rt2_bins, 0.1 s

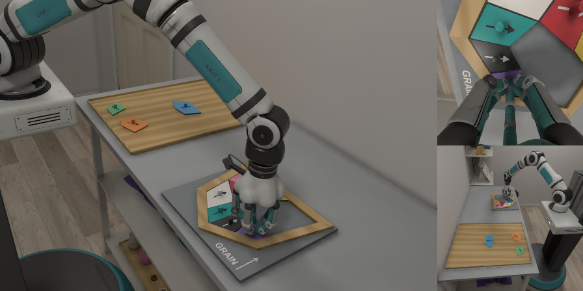R 407 -524 34, 0 0 -100, 70 -72 0, 5, tips 0 -11 146, 10 -4 146, 7 9 146, -6 9 146, -10 -3 146. Base. Camera -70 -1023 641, 51 70 -51, 83 -56 6

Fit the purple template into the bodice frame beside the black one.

0 128 128 128 128 128 128 236 128 128 128 128 128 128 128 128 128 128 128 128 128 128 128 128 128 128
